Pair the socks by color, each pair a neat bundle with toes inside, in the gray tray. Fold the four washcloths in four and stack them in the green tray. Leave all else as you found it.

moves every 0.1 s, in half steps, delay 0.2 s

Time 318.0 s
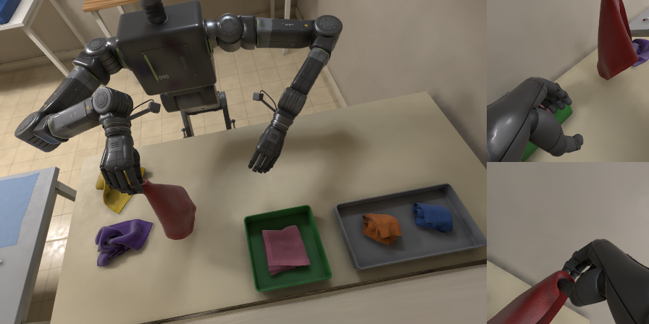C560 R415632314508588453516452414001t516542622i521559625m504558625r488553622l472555609e332627359 L490673352459591490529524593052t515486624i521420625m504420625r488419622l472417610e554630448

R484462512 L489488490500490506500
R488470509498502500500 L492490492499492504500
L495494497499494502500
R497492503
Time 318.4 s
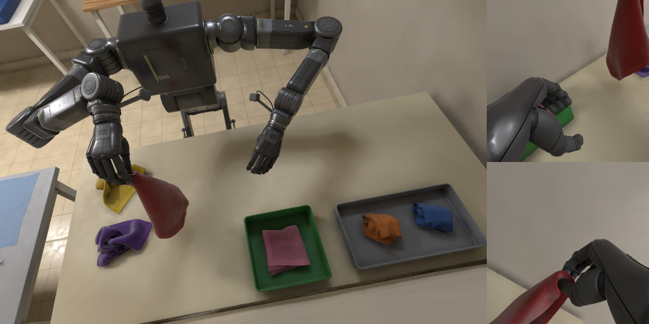C560 R412623316508587451515450414001t516542622i521559625m504558625r488552622l472555609e330622360 L488671350455588486519525595052t515486624i521420625m504420625r488419622l472417610e554630447

hold
R496498501 L498498500
hold
hold
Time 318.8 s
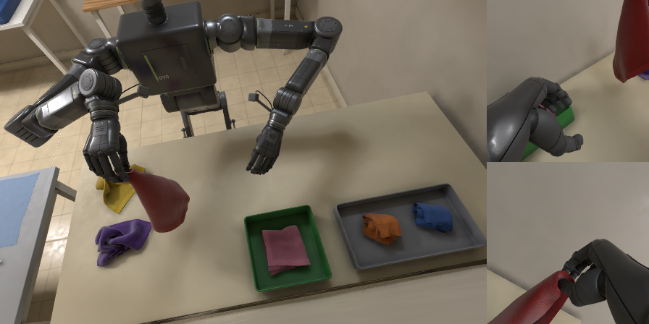C560 R412622317507587451515450414001t516542622i521559625m504558625r488552622l472555609e330621360 L487671349454588484517526595052t515486624i521420625m504420625r488419622l472417610e554630447

hold
hold
hold
hold
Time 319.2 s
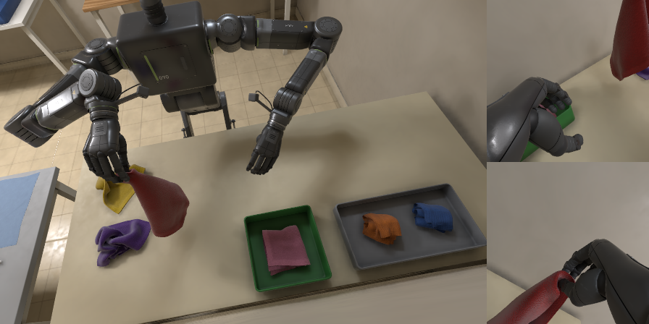C560 R411622317507587451515450414001t516542622i521559625m504558625r488552622l472555609e330621360 L487671349454588484517526595052t515486624i521420625m504420625r488419622l472417610e554631447

hold
hold
hold
hold
